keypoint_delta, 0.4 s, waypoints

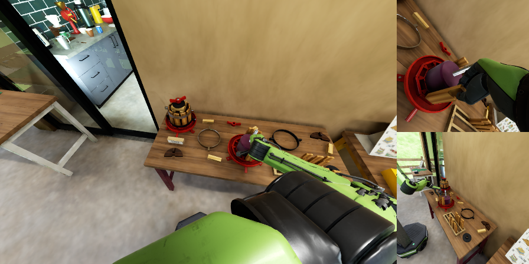R 308 622 362, 37 93 2, 15 -8 99, 6, tips 15 35 124, 24 56 125, 7 55 126, -10 42 56. Base. Head -23 53. Camera 844, 0 80 61, 100 0 0

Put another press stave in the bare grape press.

R499500503499500508497501497t501511496i499495498m499494497r500500500 E500500
